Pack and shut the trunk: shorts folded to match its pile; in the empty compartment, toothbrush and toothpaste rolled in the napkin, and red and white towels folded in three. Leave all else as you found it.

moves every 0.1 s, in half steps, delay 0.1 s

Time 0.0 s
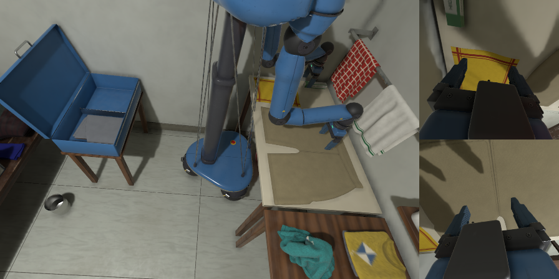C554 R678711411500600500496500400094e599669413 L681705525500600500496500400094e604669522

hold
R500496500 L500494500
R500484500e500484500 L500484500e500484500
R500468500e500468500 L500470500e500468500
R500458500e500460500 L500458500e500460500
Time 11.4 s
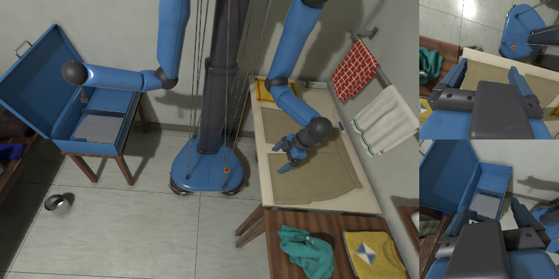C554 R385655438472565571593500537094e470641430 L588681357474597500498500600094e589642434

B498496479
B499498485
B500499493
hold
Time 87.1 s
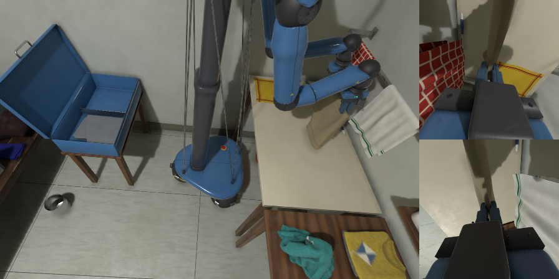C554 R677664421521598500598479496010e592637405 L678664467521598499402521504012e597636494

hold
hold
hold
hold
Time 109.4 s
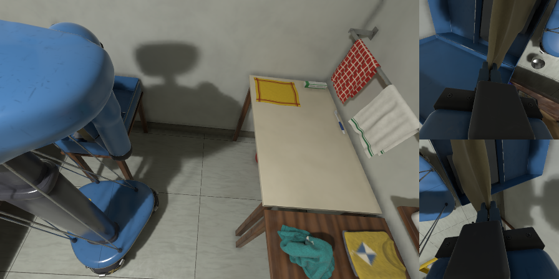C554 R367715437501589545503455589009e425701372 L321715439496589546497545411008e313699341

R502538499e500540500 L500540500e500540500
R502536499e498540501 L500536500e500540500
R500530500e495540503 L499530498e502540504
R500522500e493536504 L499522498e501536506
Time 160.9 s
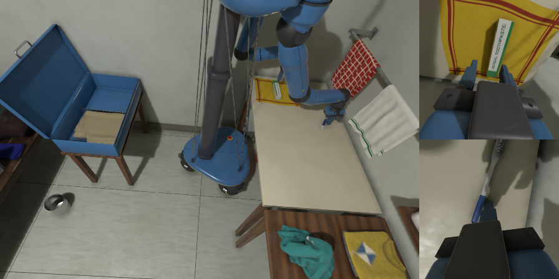C554 R712731462521598499598479497000e625656439 L646711531500600500400500503052e567669533

R498498501 L500500500
hold
hold
hold
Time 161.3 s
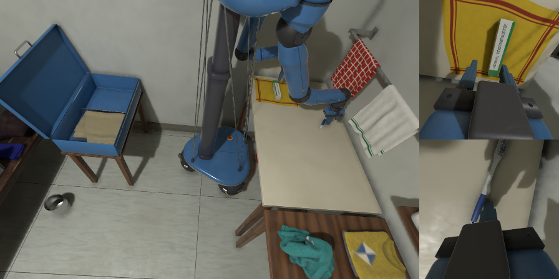C554 R711731462521598499598479497000e624656439 L646711531500600500400500503052e568669533

hold
hold
R502490499
R502480499
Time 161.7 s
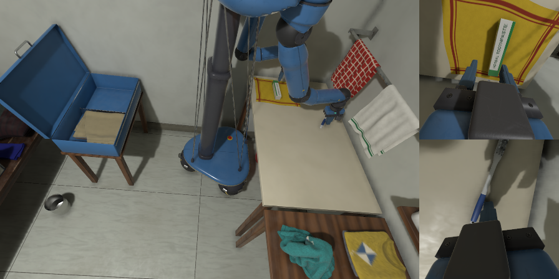C554 R711731462521598499598479497000e624656439 L646711531500600500400500503052e567669533

R502478499
R501478502501502502500
R495486503501516506500
R491494504503530510500
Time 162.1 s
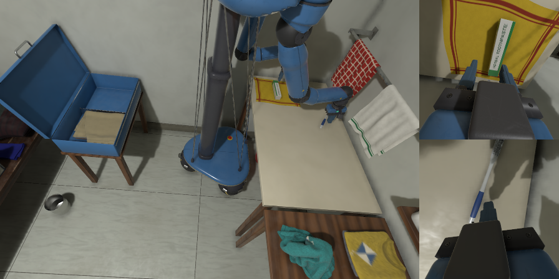C554 R712727462520598499598480496000e624657439 L646711531500600500400500503052e567669533

R487498506504534513500
R487496504503536514500
R487498504503536514500
R487498506504534512500
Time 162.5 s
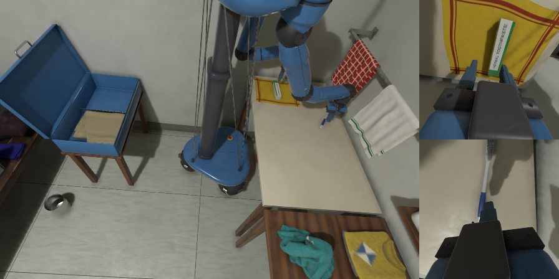C554 R709726463511599497595489471000e627654441 L646711531500600500400500503052e567669533

R490502503503528510500
R495506503504524507500
R496506502504522507500
R496508500504518507500
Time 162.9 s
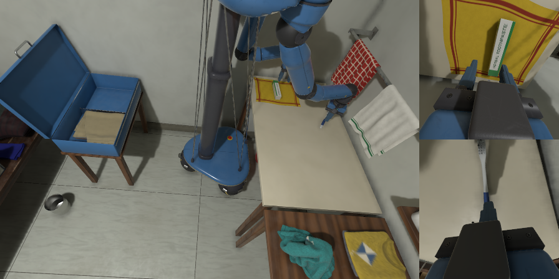C554 R707727464502600499586498448000e631651441 L646711531500600500400500503052e567669533

R498504501502510504500
hold
hold
R498500501
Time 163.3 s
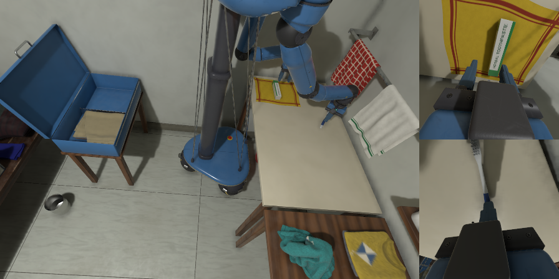C554 R707727464499600500582500443000e632651442 L646711531500600500400500503052e567669533

hold
hold
R500502500500500500536
R500504500
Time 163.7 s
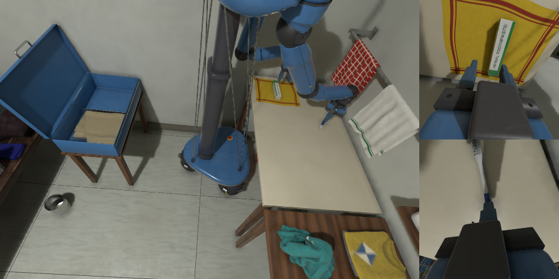C554 R706728464499600500582500443000e632651442 L646711531500600500400500503052e567669533

hold
hold
R500500500
hold
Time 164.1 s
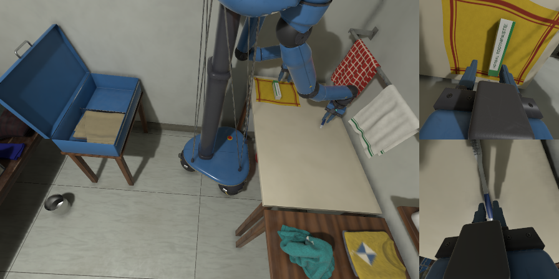C554 R707728464499600500582500443026e632651442 L646711531500600500400500503052e567669533

hold
hold
R500508500
R498516501
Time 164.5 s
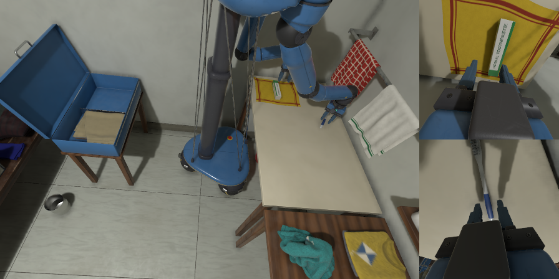C554 R707729464499600500582500443036e633651442 L646711531500600500400500503052e567669533

R498518501
R498516501
R498510501
hold
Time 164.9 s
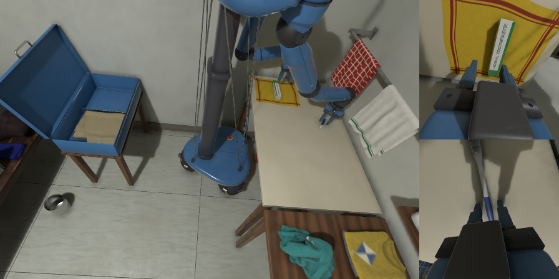C554 R706732464499600500582500443036e634650442 L646711531500600500400500503052e567669533

hold
R500500500500500500494
hold
R500500500500500500494
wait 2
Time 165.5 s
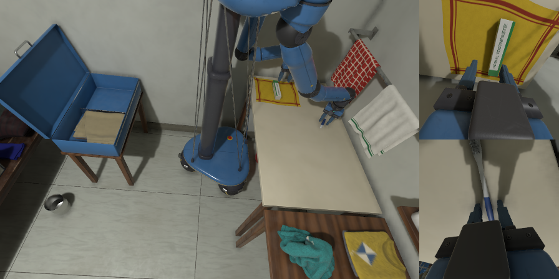C554 R706732465500600500582500443030e634650442 L646711531500600500400500503052e567669533

R500500500500500500494
hold
R500500500500500500494
hold
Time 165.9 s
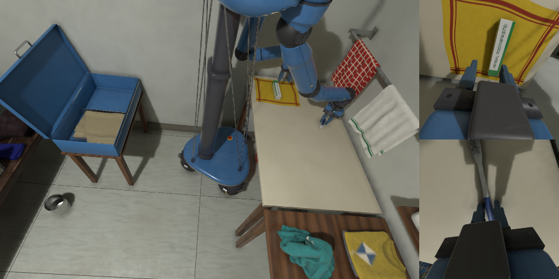C554 R706732465500600500582500443018e634650442 L646711531500600500400500503052e567669533

R500500500500500500494
hold
R500500500500500500495
hold
R498500501500500500495
hold
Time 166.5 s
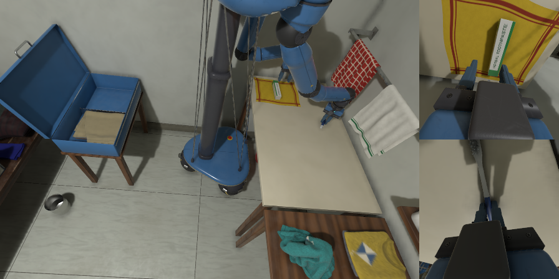C554 R706732465500600500582500443015e633650442 L646711531500600500400500503052e567669533

hold
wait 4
R497492499
R496486500
R496482500
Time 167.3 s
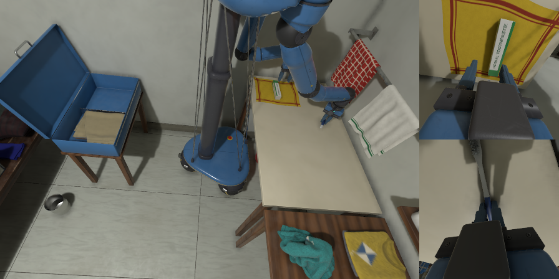C554 R706731465500600500582500443015e632651442 L646711531500600500400500503052e567669533

R494480501500498500500
R479472512500488500500
R465464524500478500500
R458460528500474500500
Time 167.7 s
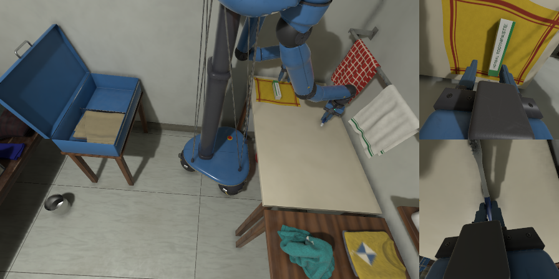C554 R703726466500600500586500448015e626655442 L646711531500600500400500503052e567669533

R458458528501474502500
R458460528501472502500
R460464527500474500500
R477478516500484500500
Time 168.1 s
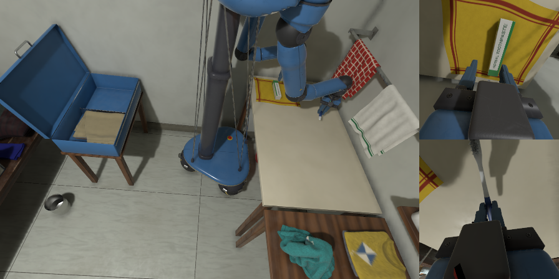C554 R693717473500600500594500467015e618659442 L646711531500600500400500503052e567669533

R494492505
hold
hold
hold
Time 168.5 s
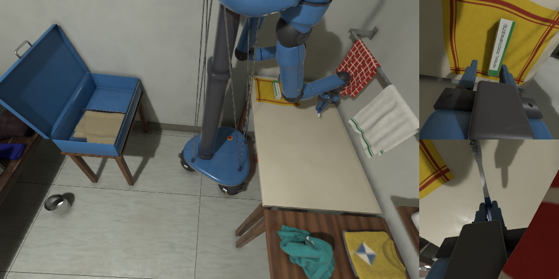C554 R691715474500600500596500471015e618659442 L646711531500600500400500503052e567669533

hold
hold
hold
hold
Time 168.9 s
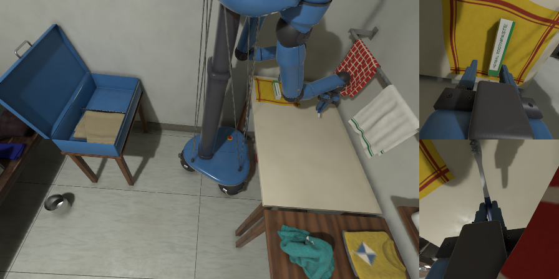C554 R691715474500600500596500471015e618659442 L646711531500600500400500503052e567669533

hold
hold
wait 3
B494502500
B482506499
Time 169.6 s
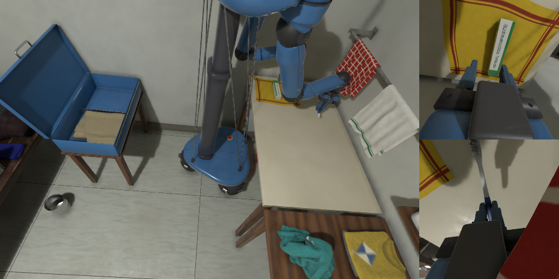C554 R691715474500600500596500471015e617659442 L646711531500600500400500503052e567669534

B467510498
B456513497
B450515497
B448516497
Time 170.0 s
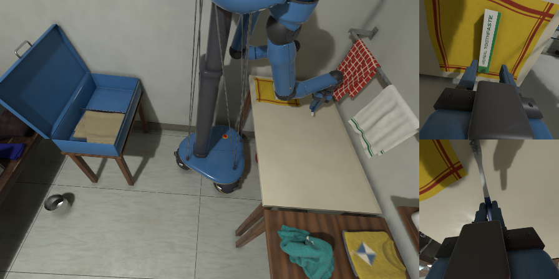C554 R679716477499600500596501471015e605659446 L634712534500600500400500504052e555669538

B452515497
B461512498
B474508499
B488504499
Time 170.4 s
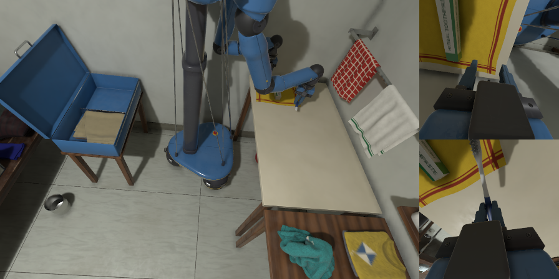C554 R655714484501600500595499470015e581659453 L610711542501600500400501505052e532669545

hold
hold
hold
hold
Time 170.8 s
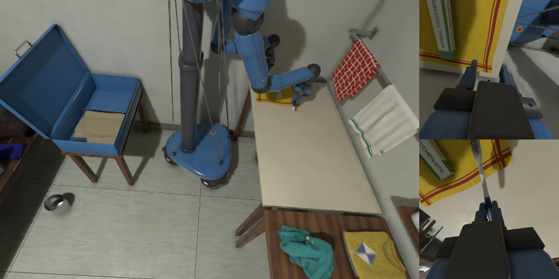C554 R655715484500600500595500470015e581659453 L610711542500600500400500505052e532669545

hold
hold
hold
hold
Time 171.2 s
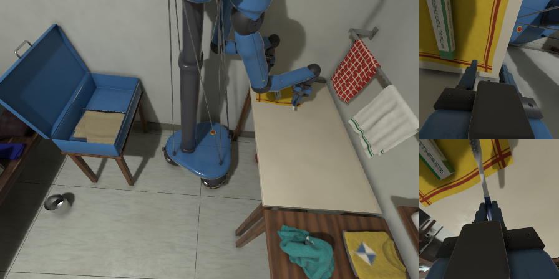C554 R654715484500600500595500470015e581659453 L609711542500600500400500505052e531669546

hold
R499500503
R489500523500494500500 L496498502
R480502546500490500500 L495498503
